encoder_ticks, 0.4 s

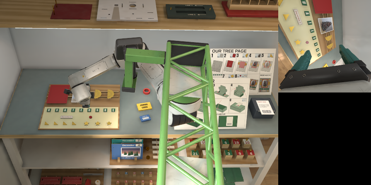R joints -24 91 -116 86 -129 78 26, 706 457 1004, 66 8 -74, 74 9 67, 94. Torso joints 563. Base. Camera -494 98 2225, 72 5 -69, 10 -99 3
1779,3081,725,3024,580,2937,2342,94,563,0,0,2048

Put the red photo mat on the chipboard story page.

1779,3081,725,3024,580,2937,2341,94,563,43,100,2048
